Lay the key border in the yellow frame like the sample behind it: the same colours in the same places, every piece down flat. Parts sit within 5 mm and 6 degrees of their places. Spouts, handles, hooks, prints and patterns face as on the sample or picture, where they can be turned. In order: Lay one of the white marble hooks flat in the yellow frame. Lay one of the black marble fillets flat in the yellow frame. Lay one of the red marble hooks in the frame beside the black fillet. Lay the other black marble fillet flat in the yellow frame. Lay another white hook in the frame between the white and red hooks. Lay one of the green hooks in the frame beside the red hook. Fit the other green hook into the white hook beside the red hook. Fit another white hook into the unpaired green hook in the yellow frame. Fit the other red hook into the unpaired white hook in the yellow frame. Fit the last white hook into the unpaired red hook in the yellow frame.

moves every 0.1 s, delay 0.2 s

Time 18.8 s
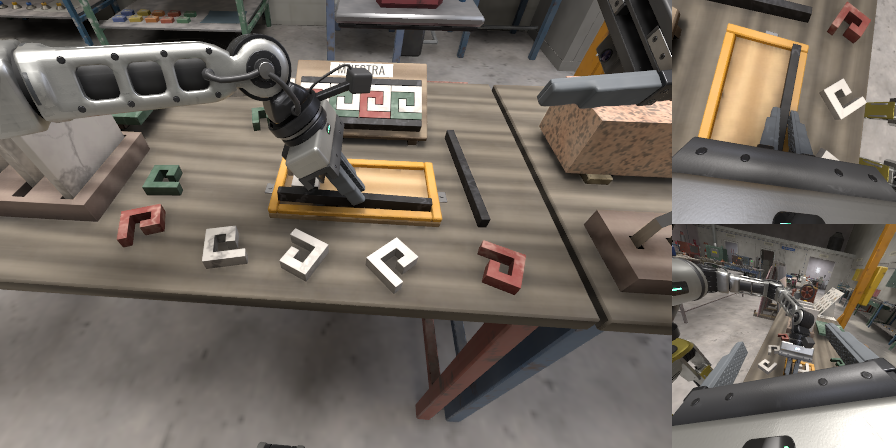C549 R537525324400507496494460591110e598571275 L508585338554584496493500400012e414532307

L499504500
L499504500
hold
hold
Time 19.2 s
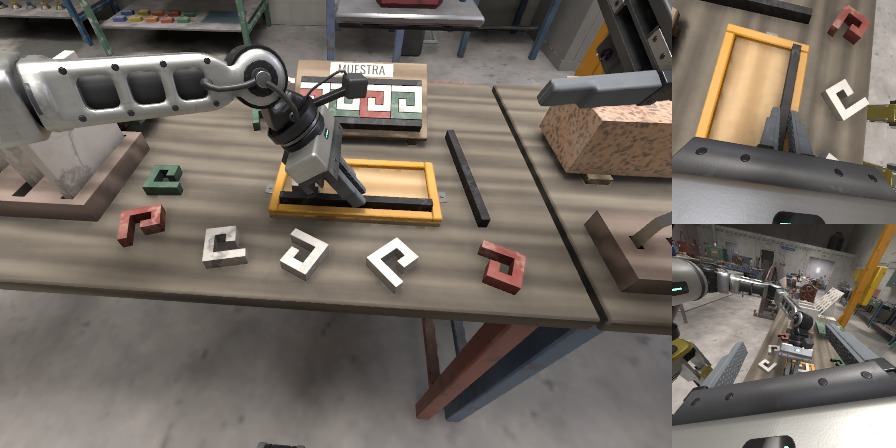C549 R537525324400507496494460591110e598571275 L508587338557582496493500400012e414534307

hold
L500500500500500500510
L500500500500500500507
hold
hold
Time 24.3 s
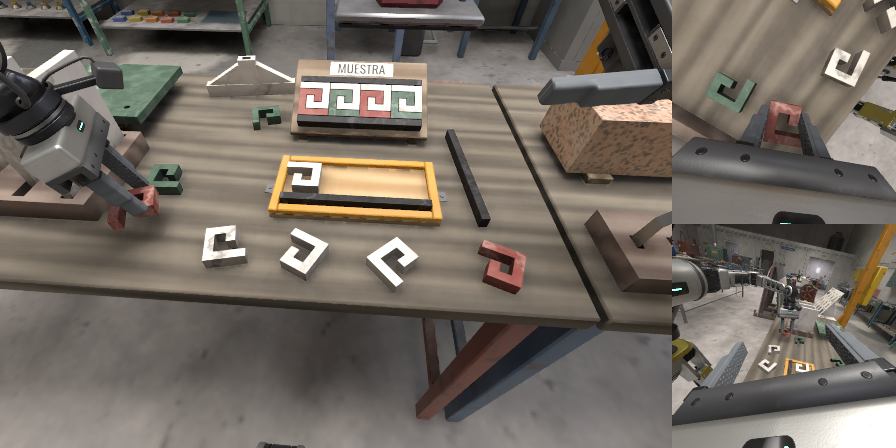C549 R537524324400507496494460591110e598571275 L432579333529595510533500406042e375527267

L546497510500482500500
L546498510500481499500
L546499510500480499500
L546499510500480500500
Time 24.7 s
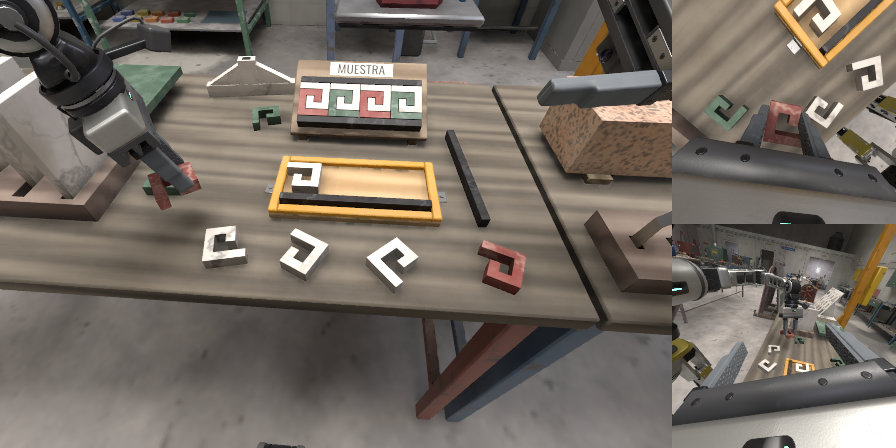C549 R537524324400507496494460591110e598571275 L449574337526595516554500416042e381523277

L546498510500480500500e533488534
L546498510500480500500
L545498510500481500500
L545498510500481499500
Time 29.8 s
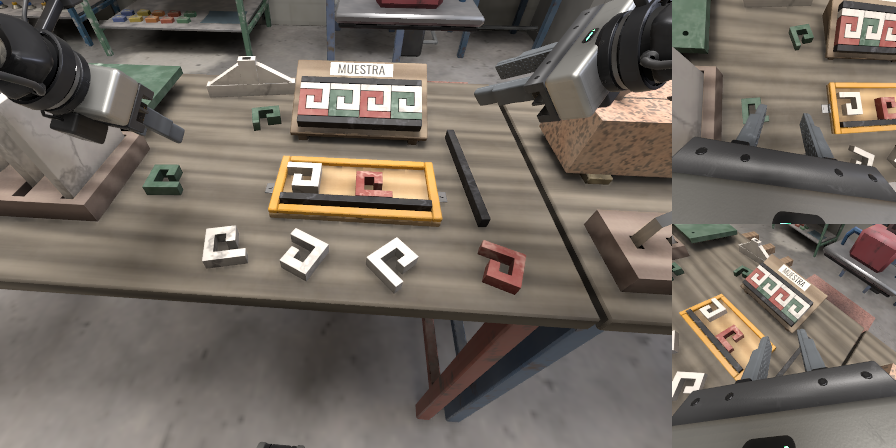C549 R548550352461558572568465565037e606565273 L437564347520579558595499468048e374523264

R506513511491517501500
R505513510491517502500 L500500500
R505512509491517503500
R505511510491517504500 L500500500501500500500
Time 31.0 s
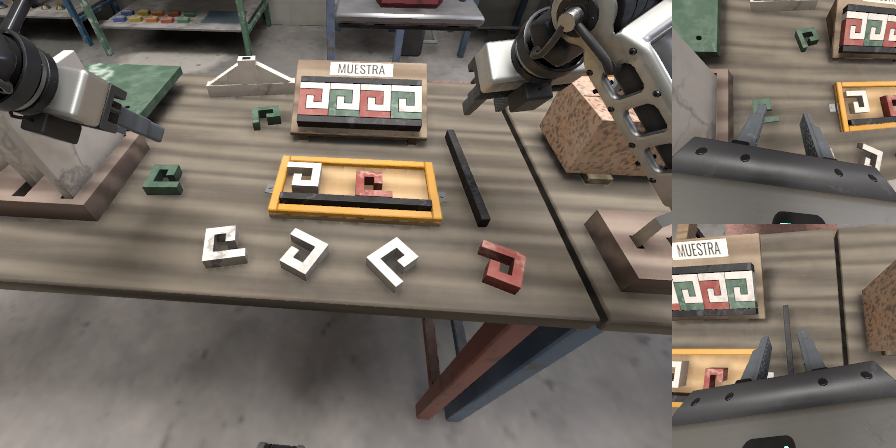C549 R554566365499581558600497506037e594561286 L434563347520579558594500467048e374524262

R500515501
R500508500
hold
hold
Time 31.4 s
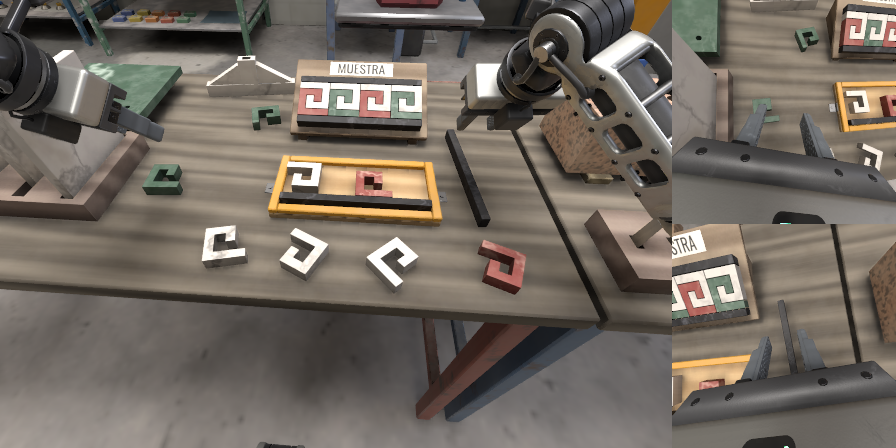C549 R555574366500582557600500501037e594564284 L434563347520579558594500467048e374524262

R500510495
R500520490
R500525488500501501500
R500524489
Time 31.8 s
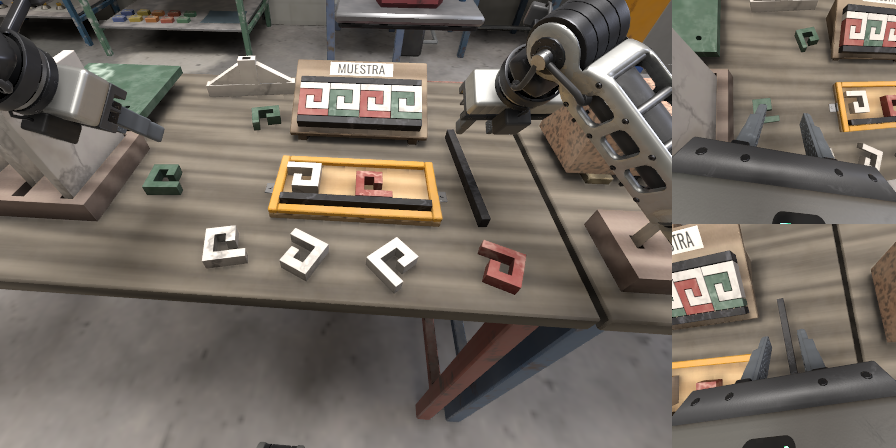C549 R555577364500582557600500501037e595566282 L434563347520579558594500467048e374524262

R500523493500500500500
R500520497
R500513499
R500507500
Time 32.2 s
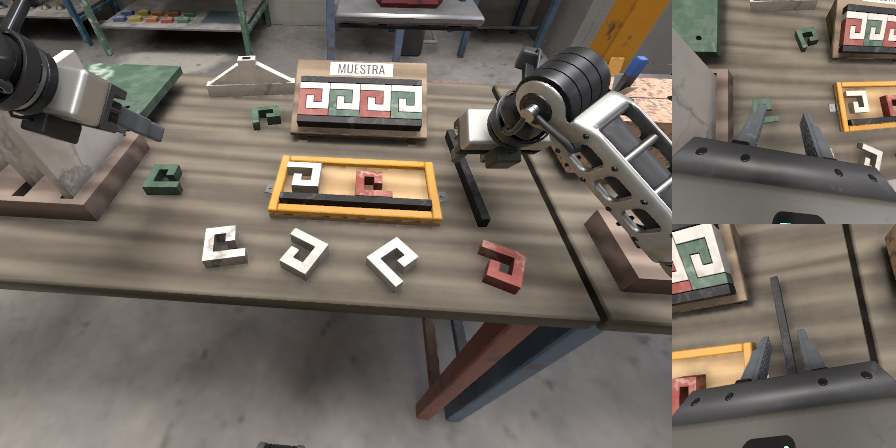C549 R554586361499582557600500501037e596570278 L434563347520579558594500467048e373524262

R500503500
hold
hold
R500500500500500500463
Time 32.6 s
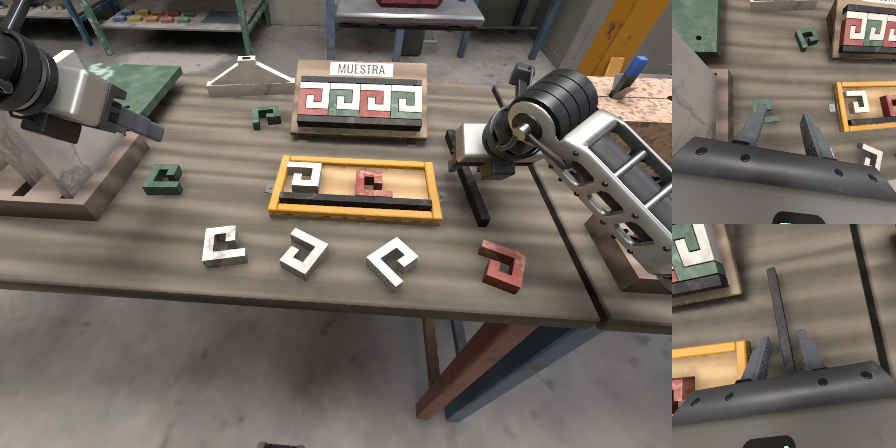C549 R554590361499582557600500501037e597571276 L434563347520579558594500467048e374524262

hold
hold
hold
R500493500
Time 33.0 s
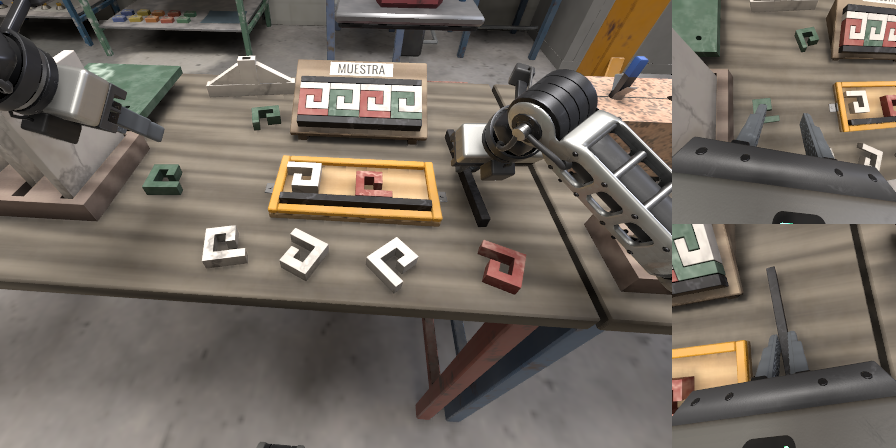C549 R554590361499582557600500501013e597571276 L434563347520579558594500467048e374524262

R500482500
R498466500501499500500
R495453500501496500500
R490456500500491500500
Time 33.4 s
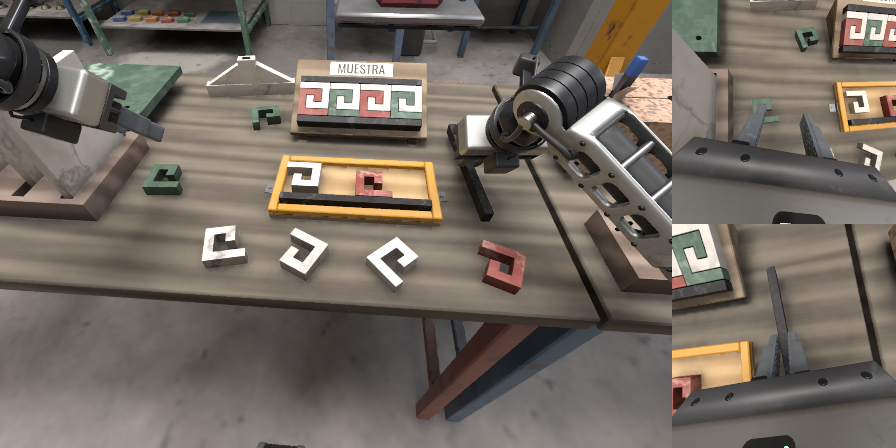C549 R554583360499582558600500501013e597568279 L434563347520579558594500467048e373524262

R483473501500485500500
R479489501500482500500
R477496501500481500500
R477498501500480500500
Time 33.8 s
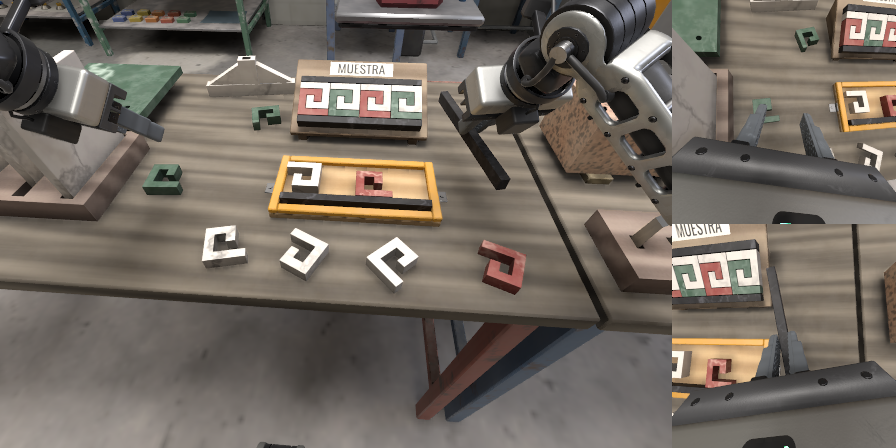C549 R548570361488582556598500521013e596563284 L434563347520579558594500467048e373524262

R477499501500480500500
R478499500500481500500
R477498500501481500500
R478498500501481500500
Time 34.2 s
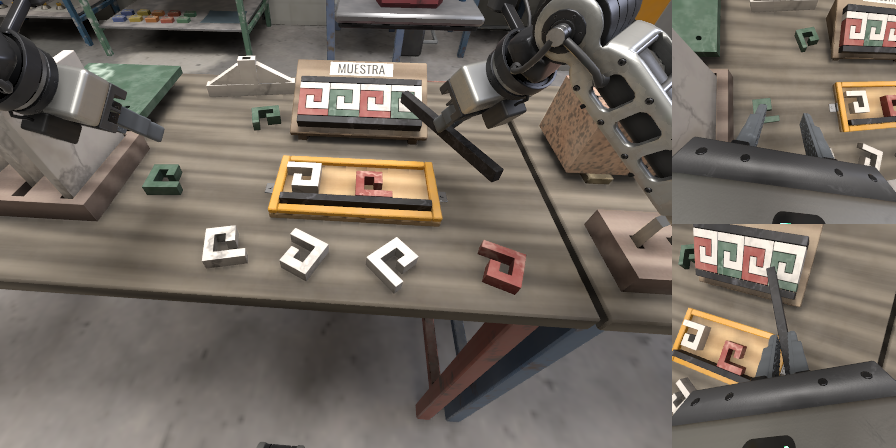C549 R539570361474582551589500545013e594562285 L434563347520579558594500467048e373524262

R478498500500481500500e489499508
R478498499500481501500
R478498499500481500500
R479498499500481500500
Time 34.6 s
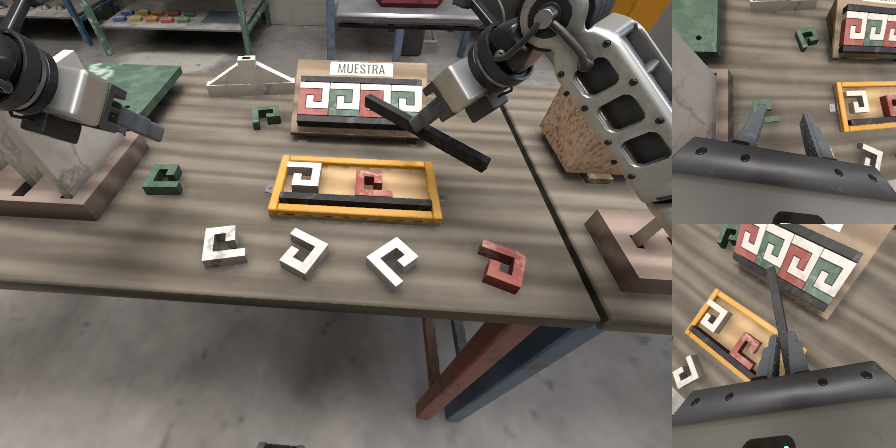C549 R528569361459582540570500571013e589560289 L434563347520579558594500467048e374524262

R478498499500480500500
R479498499500480500500
R479499499500481500500
R479498499501481500500
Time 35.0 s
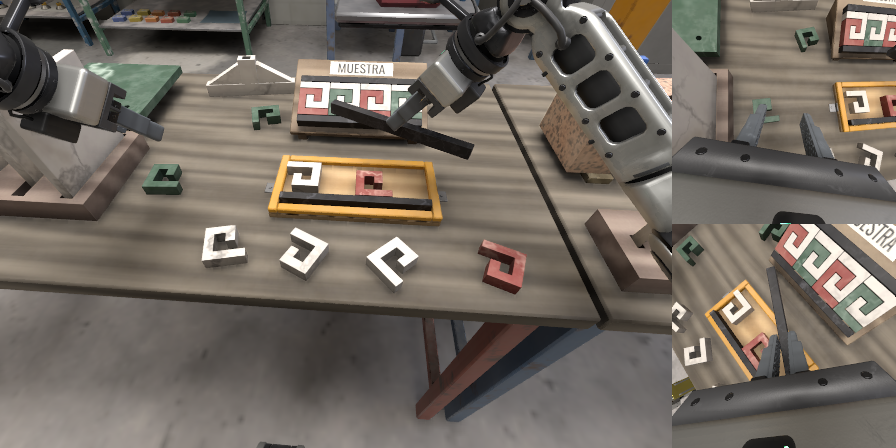C549 R520569361450582528550500587013e585558293 L434563347520579558594500467048e373524262

R479498499501481500500
R480502499500482500500
R482510498500483500500
R487519499500487500500
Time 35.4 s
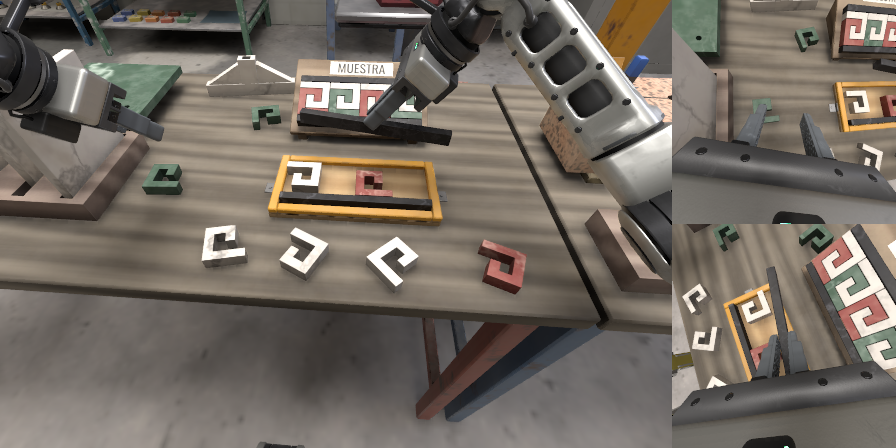C549 R511568360444582514523499597013e578555297 L434563347520579558594500467048e373524262

R494525500
R499525500500498500500
R501519500
R500509500
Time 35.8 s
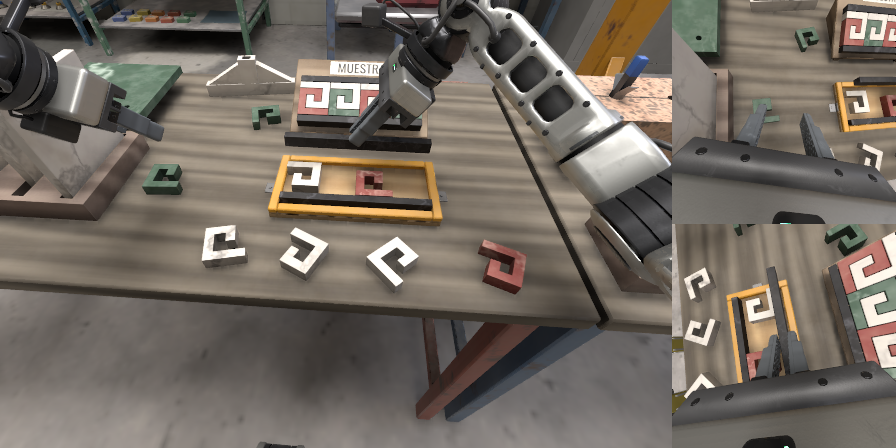C549 R506577360443582505508500600013e572555299 L434563347520579558594500467048e374524262

R500503499
R500500500
hold
hold
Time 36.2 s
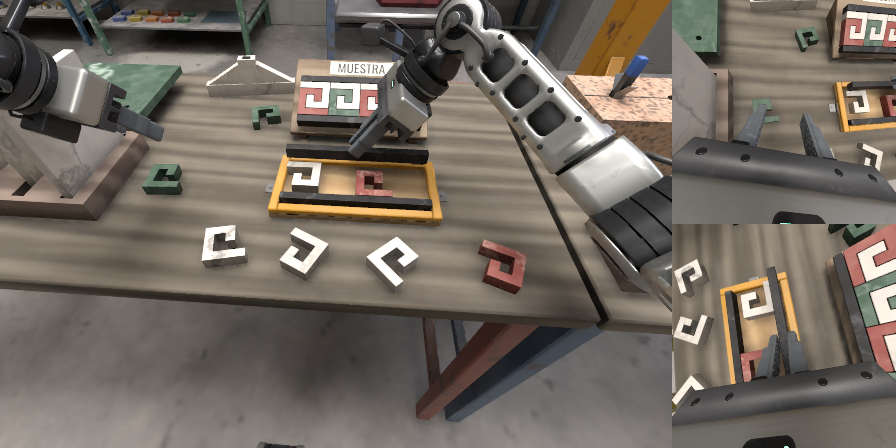C549 R506581360443582504507500600013e572557298 L434563347520579558594500467048e373524262

hold
R502500501
R503502502
R503505502
R501507500
R500506499
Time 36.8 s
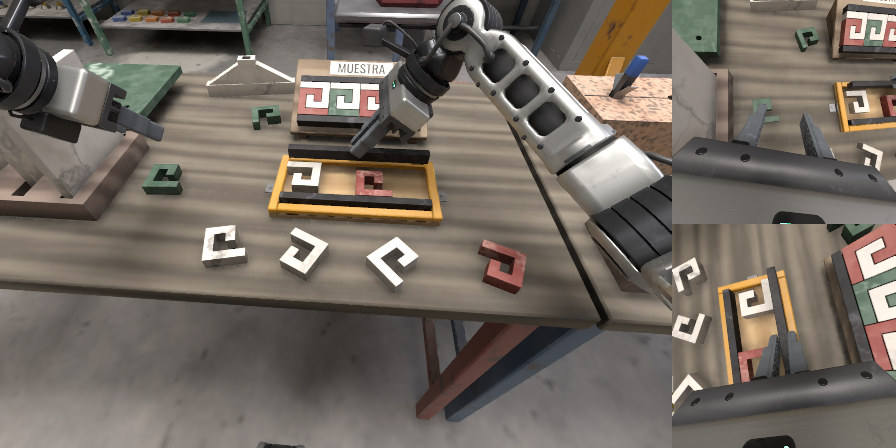C549 R507582360443582504507500600013e572557298 L434563347520579558594500467048e373524262

R500503498
R500503498500500498500
R500504499500500496500
R497502500
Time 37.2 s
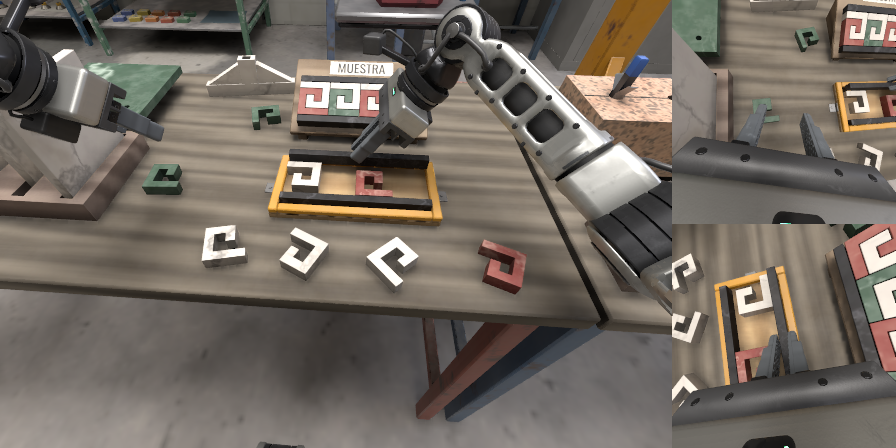C549 R507584360443582505508500600013e573558297 L434563347520579558594500467048e374524262

R496501501
R498502500500500502500
R500503500500500504500
R500504500
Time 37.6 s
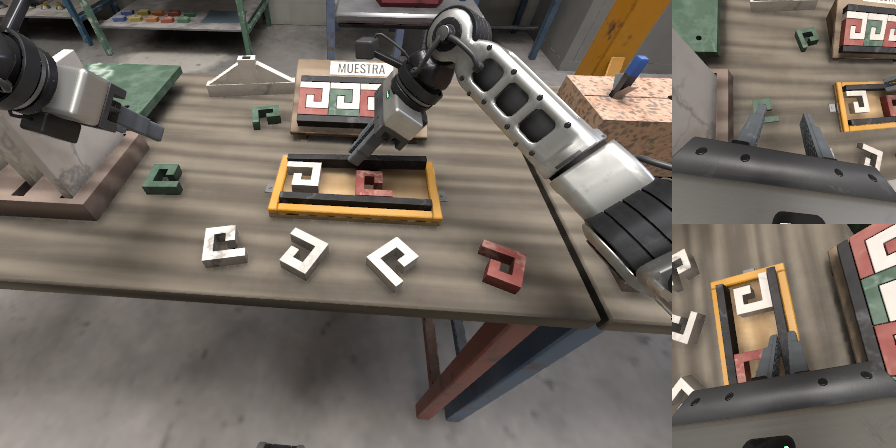C549 R506585360446584504507499600013e572558298 L434563347520579558594500467048e374524262

R500504500
R500503500
hold
hold
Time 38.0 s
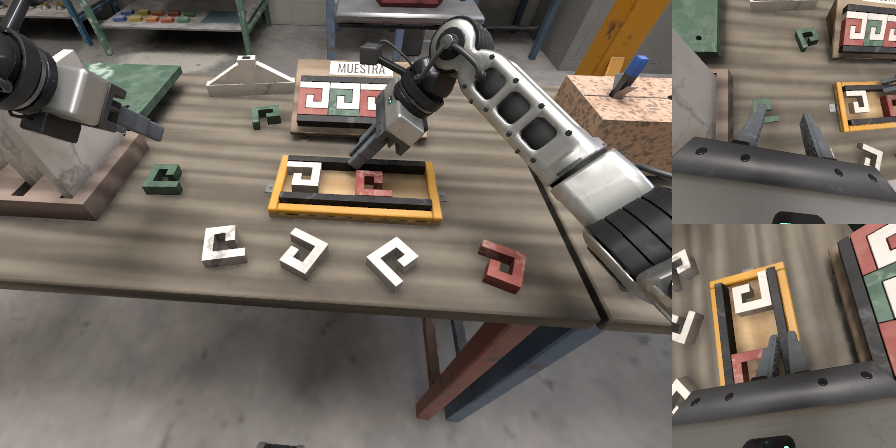C549 R506587360443582504507500600013e572560297 L434563347520579558594500467048e374524262

hold
R500500500500500500510
R500500500500500500507
hold
hold
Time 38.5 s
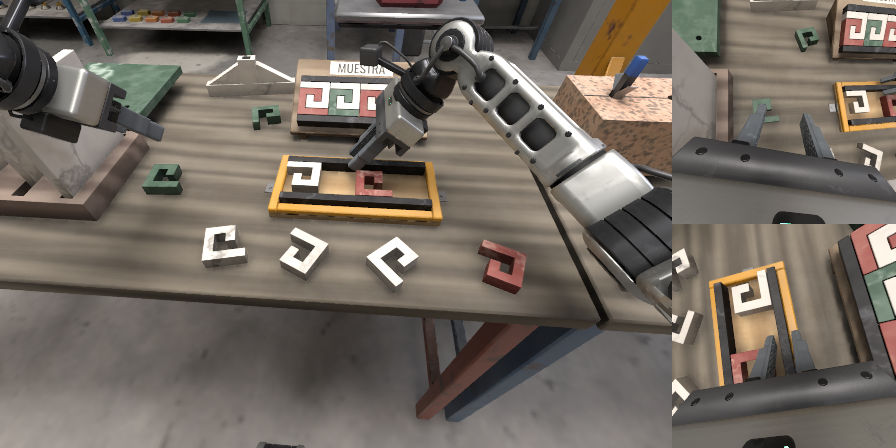C549 R506587360443582504507500600023e572560297 L434563347520579558594500467048e374524262

R500494500e497500500
R500485500
R497476493500502500513
R493471481500505500500
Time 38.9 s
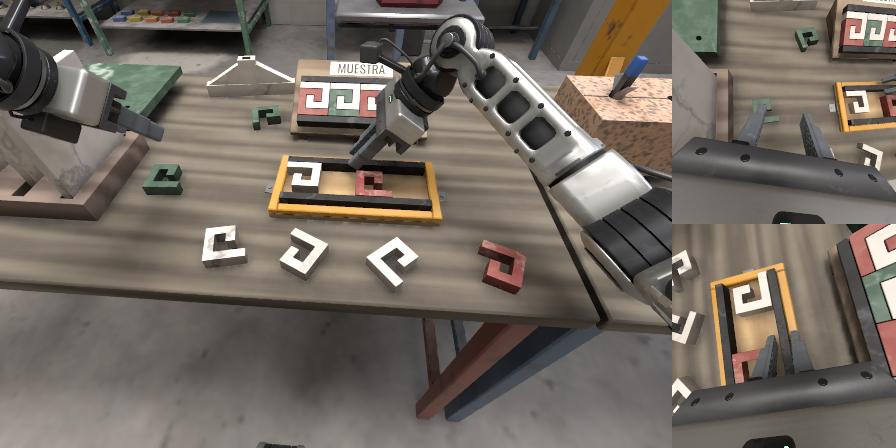C549 R506585360443582504507500600020e572560297 L434563347520579558594500467048e373524262

R488476469500508500500
R485488460500511500500
R483497455500513500500
R482499454499513500500e505520487
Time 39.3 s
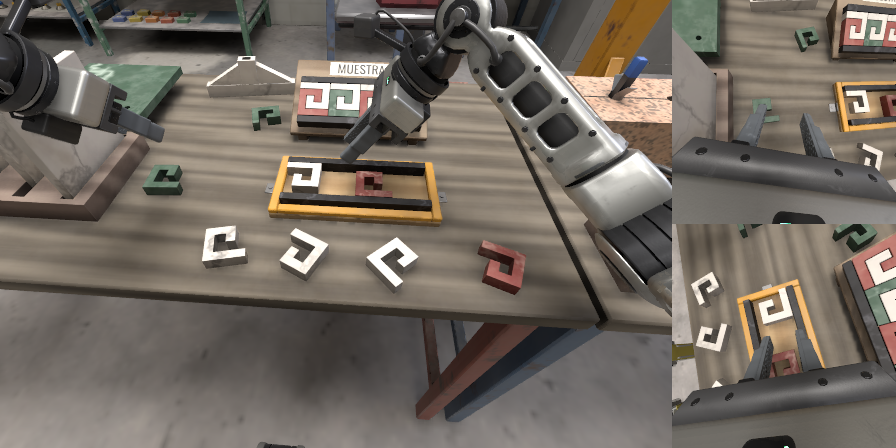C549 R502575348444582512519499598033e577562294 L434564347520579558594500467048e374524262

R481499454499512501500
R481499454499512501500
R483500454499513500500
R483500455500513500500
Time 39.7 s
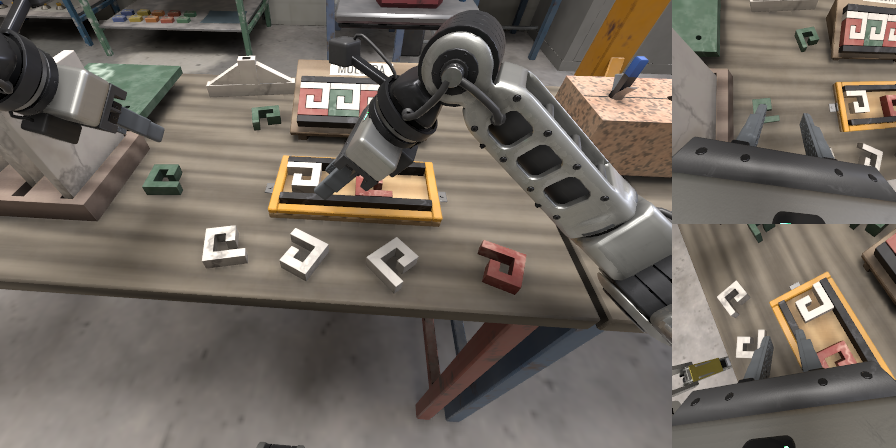C549 R495575331446582521535499594033e578568290 L434563347520579558594500467048e374524262

R486506463500510500500
R490515476499506500500
R495519488499503500500
R498516496
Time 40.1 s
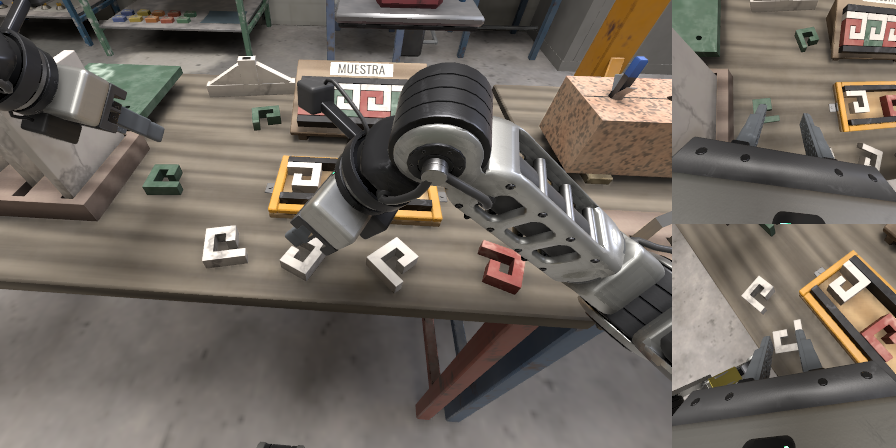C549 R489576314450582529550499587033e575572288 L434563347520579558594500467048e374524262

R500510500
hold
hold
hold
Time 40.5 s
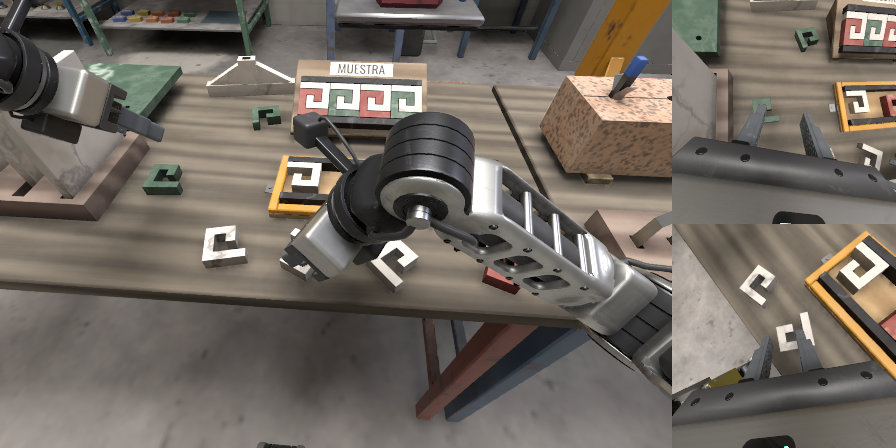C549 R488582312451582530552500586033e575576285 L434563347520579558594500467048e373524262

R493504505
R486509510500501500500
R486511509
R491510506e492505498
